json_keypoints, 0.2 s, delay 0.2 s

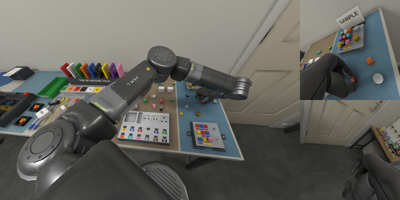R 360 -457 122, 0 0 -100, 98 -20 0, 10, tips 18 29 107, 18 65 108, 7 43 74, -10 40 66, -21 39 59. L 575 46 18, 0 0 -100, -52 -86 0, 10, tips 15 -29 124, 15 -65 125, 6 -43 74, -10 -40 66, -21 -39 60. Base. Head 37 46. Camera 112 46 499, 47 42 -77, 60 -80 -7
{"right": {"points": [360.3, -457.1, 242.3, 345.4, -454.4, 122.3, 375.1, -460.5, 122.3], "thumb": [17.7, 28.7, 106.8], "index": [17.5, 64.7, 107.6], "middle": [6.5, 43.5, 74.1], "ring": [-10.0, 40.4, 66.3], "little": [-21.1, 39.2, 59.3]}, "left": {"points": [575.6, 46.5, 137.9, 567.5, 33.6, 17.9, 582.8, 59.0, 17.9], "thumb": [15.4, -29.4, 124.5], "index": [15.0, -64.7, 125.2], "middle": [6.2, -43.3, 73.9], "ring": [-9.5, -40.1, 66.3], "little": [-21.0, -38.8, 59.8]}, "base": [0.0, 0.0, 0.000], "head": [0.650, 0.799]}

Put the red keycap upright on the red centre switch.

{"right": {"points": [360.3, -457.0, 242.3, 345.3, -454.2, 122.3, 375.3, -460.4, 122.3], "thumb": [17.7, 28.8, 106.7], "index": [17.4, 64.5, 107.6], "middle": [6.5, 43.6, 74.3], "ring": [-10.1, 40.6, 66.3], "little": [-20.8, 39.1, 59.2]}, "left": {"points": [575.6, 46.1, 134.8, 569.2, 36.2, 14.8, 581.1, 55.9, 14.8], "thumb": [15.3, -34.2, 124.5], "index": [16.0, -60.6, 125.1], "middle": [6.4, -43.5, 73.8], "ring": [-9.6, -40.2, 66.0], "little": [-20.8, -38.8, 59.9]}, "base": [0.0, 0.1, 0.000]}
